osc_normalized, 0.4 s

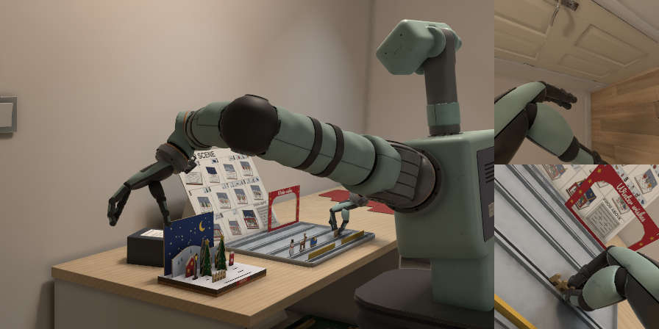R 533 -583 29, 5 0 -100, 100 -1 5, 0, tips 13 33 104, 18 43 106, 3 44 105. L 478 430 233, -23 29 -93, -73 -68 -3, 81, tips 13 10 103, 18 -89 104, 3 -90 105. Base. Camera -348 1404 508, 52 -84 -13, -85 -53 4

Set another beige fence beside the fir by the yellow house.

[0.002, 0.048, 0.250, 0.000, 0.000, 0.000, 0.99, 0.000, 0.000, 0.000, 0.000, 0.000, 0.000, 0.000, 0.000, 0.000, 0.000, 0.000, 0.000, 0.000, 0.000, 0.000, -1.00, 0.000, 0.000, 0.000, 0.000, 0.000, 0.000, 0.000, 0.000, 0.000, 0.000, 0.000, 0.000]
